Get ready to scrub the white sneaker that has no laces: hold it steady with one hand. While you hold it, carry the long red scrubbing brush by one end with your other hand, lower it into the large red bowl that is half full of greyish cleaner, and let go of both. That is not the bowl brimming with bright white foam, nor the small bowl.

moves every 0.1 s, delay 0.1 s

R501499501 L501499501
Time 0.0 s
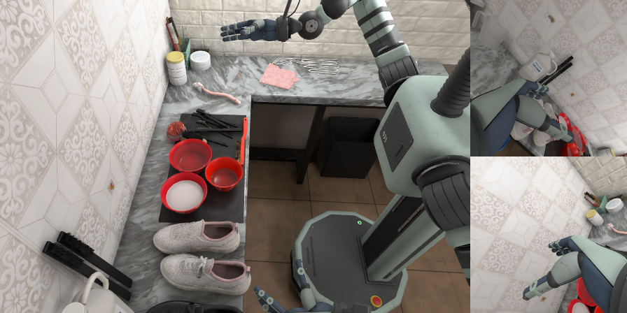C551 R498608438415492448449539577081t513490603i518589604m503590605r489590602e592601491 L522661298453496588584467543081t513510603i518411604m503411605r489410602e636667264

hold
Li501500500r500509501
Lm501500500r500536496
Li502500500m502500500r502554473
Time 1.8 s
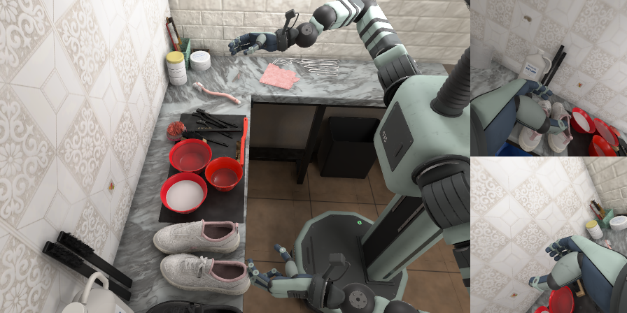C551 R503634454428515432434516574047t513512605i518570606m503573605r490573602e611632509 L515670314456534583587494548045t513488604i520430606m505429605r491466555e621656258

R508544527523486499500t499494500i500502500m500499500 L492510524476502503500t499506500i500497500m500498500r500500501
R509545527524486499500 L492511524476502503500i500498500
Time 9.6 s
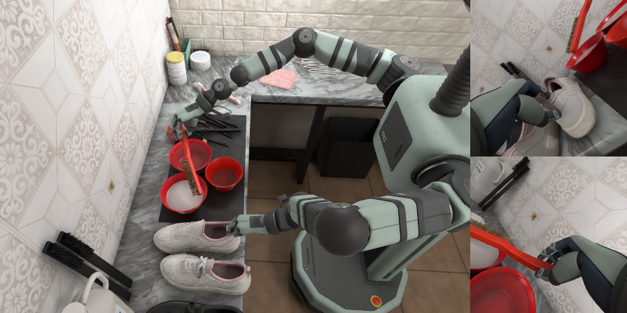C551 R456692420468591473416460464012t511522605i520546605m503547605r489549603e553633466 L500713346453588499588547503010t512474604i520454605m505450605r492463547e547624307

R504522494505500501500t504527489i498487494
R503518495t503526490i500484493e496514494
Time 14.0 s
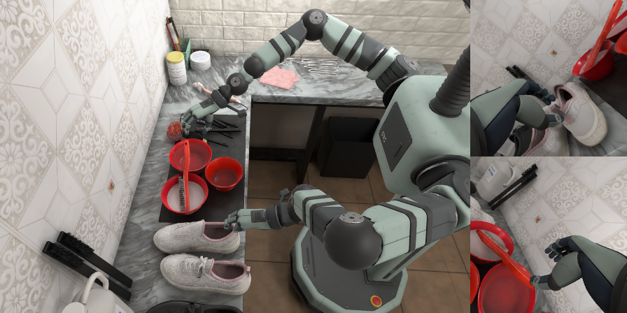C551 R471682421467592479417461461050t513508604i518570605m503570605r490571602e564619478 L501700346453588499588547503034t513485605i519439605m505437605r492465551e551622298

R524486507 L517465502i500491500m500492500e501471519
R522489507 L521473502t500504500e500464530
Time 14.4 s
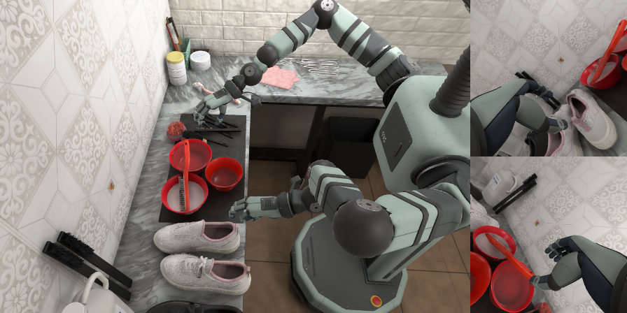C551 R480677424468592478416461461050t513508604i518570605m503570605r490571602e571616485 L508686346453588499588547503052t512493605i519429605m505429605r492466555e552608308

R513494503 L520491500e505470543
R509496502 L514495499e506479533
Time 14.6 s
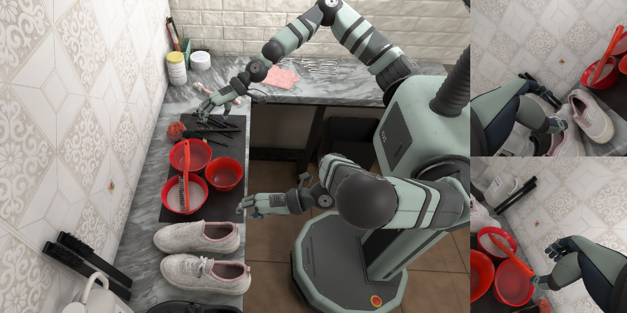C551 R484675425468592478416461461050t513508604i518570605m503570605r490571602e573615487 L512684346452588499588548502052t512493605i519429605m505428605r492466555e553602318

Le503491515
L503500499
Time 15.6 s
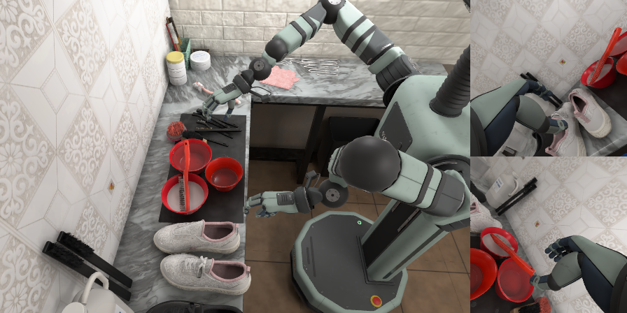C551 R485675426468592478416462461050t513508604i518570605m503570605r490571602e574615488 L515683346452588498588548503052t512493605i519429605m505428605r492466555e554599323

hold
hold
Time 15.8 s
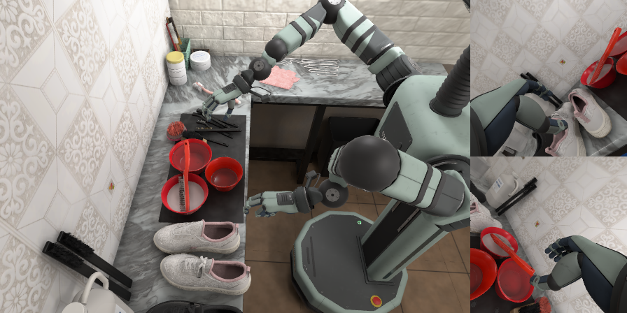C551 R485675426468592478416462461050t513508604i518570605m503570605r490571602e574615488 L515683346452588498588548503052t512493605i519429605m505428605r492466555e554599323

hold
hold
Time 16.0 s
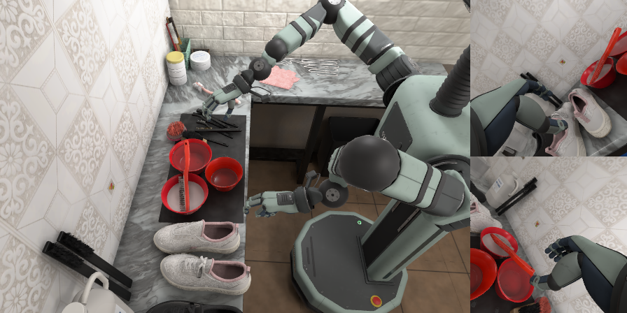C551 R485675426468592478416462461050t513508604i518570605m503570605r490571602e574615488 L515683346452588498588548503052t512493605i519429605m505428605r492466555e554599323

hold
hold
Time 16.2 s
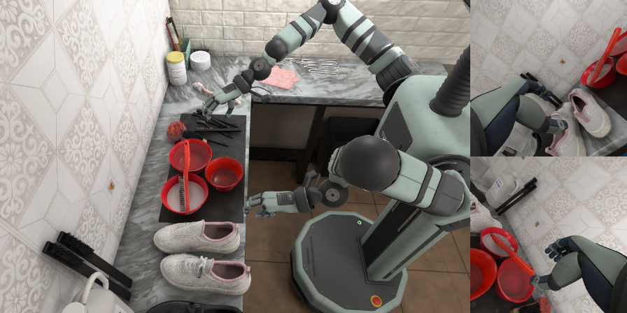C551 R485675426468592478416462461050t513508604i518570605m503570605r490571602e574615488 L515683346452588498588548503052t512493605i519429605m505428605r492466555e554599323

hold
hold
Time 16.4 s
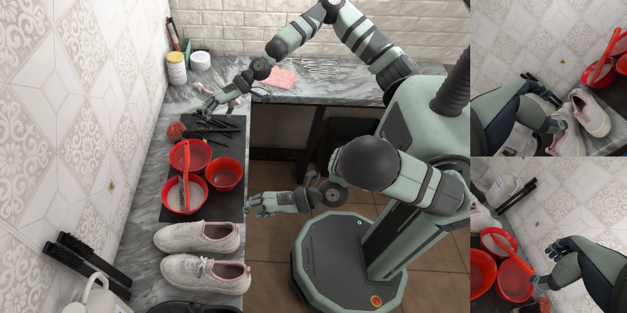C551 R485675426468592478416462461050t513508604i518570605m503570605r490571602e574615488 L515683346452588498588548503052t512493605i519429605m505428605r492466555e554599323

hold
hold
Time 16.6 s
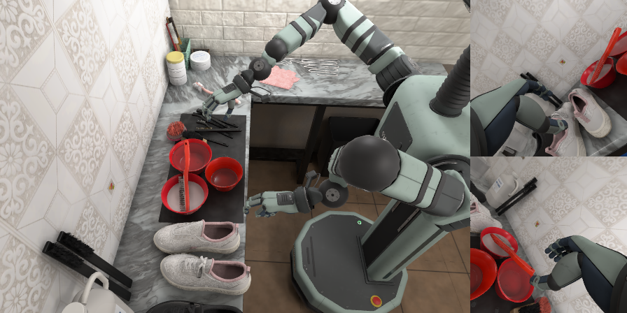C551 R485675426468592478416462461050t513508604i518570605m503570605r490571602e574615488 L515683346452588498588548503052t512493605i519429605m505428605r492466555e554599323

hold
hold
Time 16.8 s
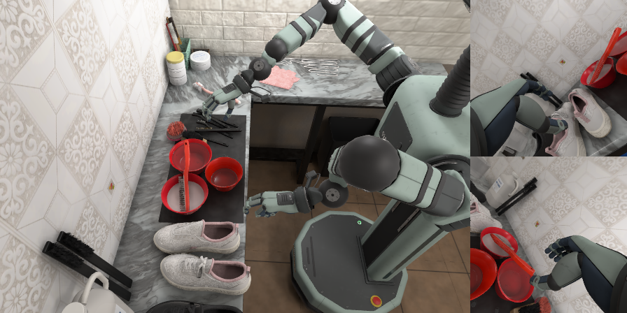C551 R485675426468592478416462461050t513508604i518570605m503570605r490571602e574615488 L515683346452588498588548503052t512493605i519429605m505428605r492466555e554599323

hold
hold
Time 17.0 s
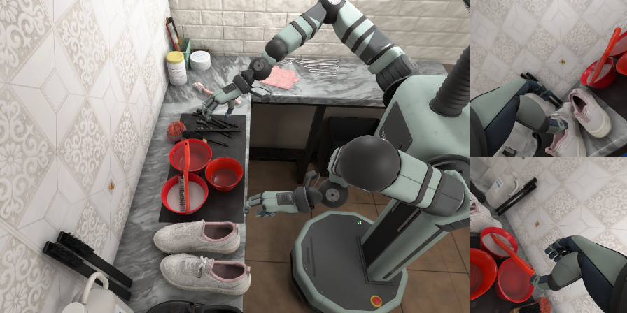C551 R485675426468592478416462461050t513508604i518570605m503570605r490571602e574615488 L515683346452588498588548503052t512493605i519429605m505428605r492466555e554599323

done
